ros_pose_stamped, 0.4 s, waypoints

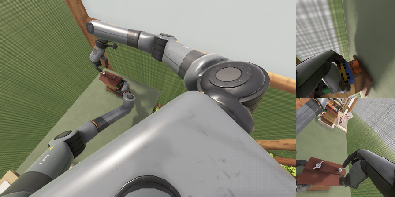R 649 -47 216, 1 1 -100, -11 99 0, 18, tips 17 22 124, 25 68 125, 6 44 75, -13 40 67. L 562 -81 57, 77 45 -46, -51 86 -1, 50, tips 6 -12 122, 26 -77 125, 6 -80 124, -15 -79 121. Base. Camera 98 -33 727, 35 -24 -91, -57 -83 0
right_pose: {position: {x: 0.6490, y: -0.0471, z: 0.2161}, orientation: {x: -0.054, y: 0.999, z: 0.002, w: 0.004}}
right_gripper: {position: 0.0177}
right_thumb: {thumb_x: 0.0170, thumb_y: 0.0218, thumb_z: 0.1237}
right_index: {index_x: 0.0255, index_y: 0.0685, index_z: 0.1248}
right_middle: {middle_x: 0.0056, middle_y: 0.0436, middle_z: 0.0746}
right_ring: {ring_x: -0.0131, ring_y: 0.0401, ring_z: 0.0666}
left_pose: {position: {x: 0.5622, y: -0.0811, z: 0.0568}, orientation: {x: -0.227, y: 0.824, z: 0.133, w: 0.502}}
left_gripper: {position: 0.0504}
left_thumb: {thumb_x: 0.0064, thumb_y: -0.0116, thumb_z: 0.1224}
left_index: {index_x: 0.0263, index_y: -0.0771, index_z: 0.1247}
left_middle: {middle_x: 0.0056, middle_y: -0.0801, middle_z: 0.1243}
left_ring: {ring_x: -0.0154, ring_y: -0.0786, ring_z: 0.1210}
base: {forward: 0.0000, left: 0.0000, turn_left: 0.000}

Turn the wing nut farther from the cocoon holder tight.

right_pose: {position: {x: 0.6485, y: -0.0395, z: 0.2130}, orientation: {x: -0.108, y: 0.994, z: 0.000, w: 0.002}}
right_gripper: {position: 0.0126}
right_thumb: {thumb_x: 0.0170, thumb_y: 0.0255, thumb_z: 0.1235}
right_index: {index_x: 0.0255, index_y: 0.0665, index_z: 0.1248}
right_middle: {middle_x: 0.0056, middle_y: 0.0436, middle_z: 0.0756}
right_ring: {ring_x: -0.0131, ring_y: 0.0401, ring_z: 0.0675}
left_pose: {position: {x: 0.5622, y: -0.0798, z: 0.0497}, orientation: {x: -0.220, y: 0.829, z: 0.139, w: 0.495}}
left_gripper: {position: 0.0357}
left_thumb: {thumb_x: 0.0132, thumb_y: -0.0506, thumb_z: 0.1135}
left_index: {index_x: 0.0244, index_y: -0.0579, index_z: 0.1206}
left_middle: {middle_x: 0.0056, middle_y: -0.0691, middle_z: 0.1221}
left_ring: {ring_x: -0.0144, ring_y: -0.0725, ring_z: 0.1202}
base: {forward: -0.0001, left: 0.0000, turn_left: 0.000}
